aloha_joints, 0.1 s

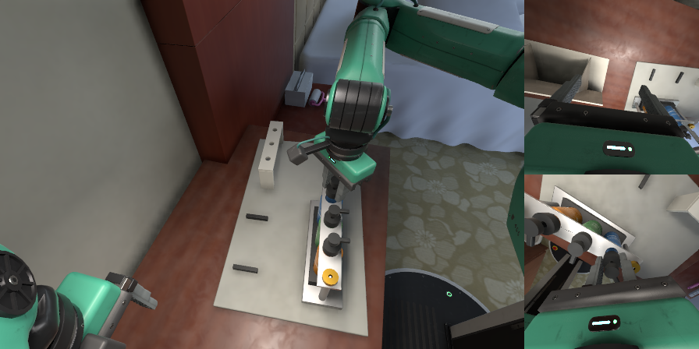R joints 92 38 -86 125 -87 93 -137, 440 -111 962, 1 0 -100, 70 -71 1, 31. L joints 97 39 -81 83 94 -104 45, 663 252 1062, 0 0 -100, 0 -100 0, 110. Torso joints 578. Camera 472 227 1414, 22 -59 -78, -96 -26 -7
[1.697, 0.689, -1.415, 1.451, 1.639, -1.815, 0.779, 1.00, 1.604, 0.659, -1.504, 2.184, -1.510, 1.628, -2.397, 0.28, 0.578]

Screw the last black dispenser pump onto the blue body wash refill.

[1.697, 0.689, -1.415, 1.451, 1.639, -1.815, 0.779, 1.00, 1.594, 0.661, -1.511, 2.186, -1.523, 1.622, -2.397, 0.01, 0.578]
